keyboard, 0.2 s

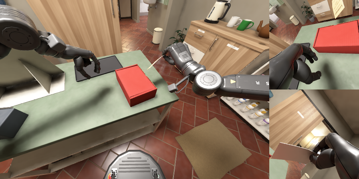R 145 232 405, -21 50 84, -34 -84 42, 0, tips 15 41 123, 17 50 125, 6 45 63, -10 43 56, -22 42 50. L -188 266 310, 9 99 -5, -50 0 -87, 31, tips 15 -24 124, 24 -70 125, 6 -70 125, -10 -40 66, -21 -39 60. Base. Head 0 40. Camera 444, 0 78 63, 100 0 0

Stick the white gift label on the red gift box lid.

R> a41 r5 s16 i3 q2 l4 thumb 1 0 0 L> d33 f18 w16 x1
